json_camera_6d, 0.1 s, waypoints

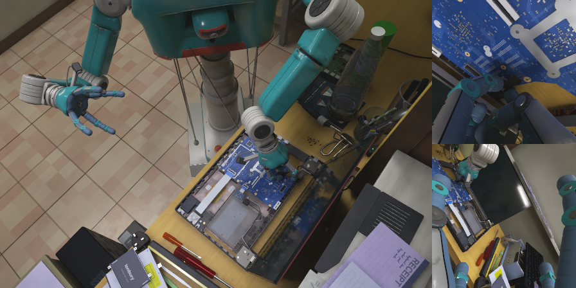R -281 -81 768, 94 30 -18, -35 72 -61, 126, tips 0 -73 123, 72 0 123, 0 72 123, -72 0 123. L 193 87 887, 42 64 64, -66 -26 70, 0, tips 0 -23 85, 10 0 123, 0 -36 123, -10 0 123. Camera 870, -10 -46 -88
{"right": {"position": [-0.281, -0.081, 0.768], "rotation": [0.049, -0.632, -0.773, -0.347, 0.715, -0.607], "gripper": 0.126, "thumb": [0.000, -0.073, 0.123], "index": [0.072, 0.000, 0.123], "middle": [0.000, 0.072, 0.123], "ring": [-0.072, 0.000, 0.123]}, "left": {"position": [0.193, 0.087, 0.887], "rotation": [-0.620, 0.720, -0.312, -0.660, -0.263, 0.703], "gripper": 0.000, "thumb": [0.000, -0.023, 0.085], "index": [0.010, 0.000, 0.123], "middle": [0.000, -0.036, 0.123], "ring": [-0.010, 0.000, 0.123]}}

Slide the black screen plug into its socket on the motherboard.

{"right": {"position": [-0.280, -0.081, 0.768], "rotation": [0.049, -0.633, -0.772, -0.347, 0.714, -0.608], "gripper": 0.126, "thumb": [0.000, -0.073, 0.123], "index": [0.072, 0.000, 0.123], "middle": [0.000, 0.072, 0.123], "ring": [-0.072, 0.000, 0.123]}, "left": {"position": [0.193, 0.088, 0.890], "rotation": [-0.619, 0.720, -0.313, -0.661, -0.263, 0.703], "gripper": 0.000, "thumb": [0.000, -0.023, 0.084], "index": [0.010, 0.000, 0.123], "middle": [0.000, -0.036, 0.123], "ring": [-0.010, 0.000, 0.123]}}
